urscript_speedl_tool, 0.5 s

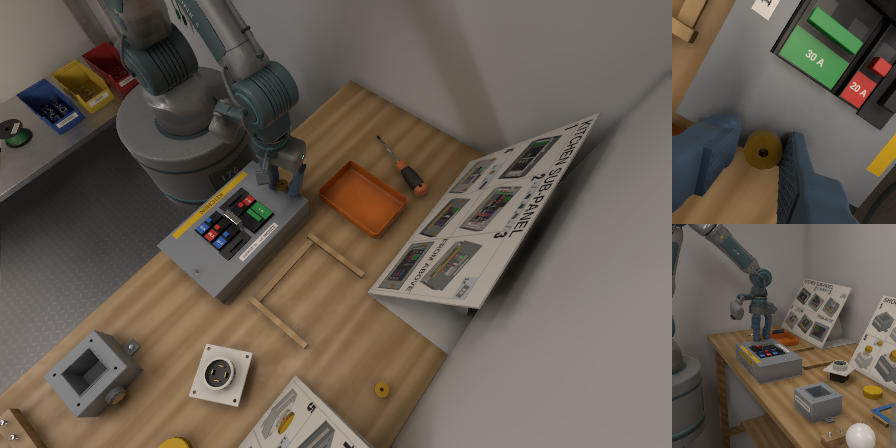R -130 630 421, -9 99 5, -92 -10 38, 33. Base. Camera 713, 0 89 45, 100 1 0

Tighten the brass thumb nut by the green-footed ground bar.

speedl(in_tool([0.016, -0.009, 0.000, 0.00, 0.12, -1.34]), a=5)
rq_move(255)
set_base([0.000, 0.000, 0.000])
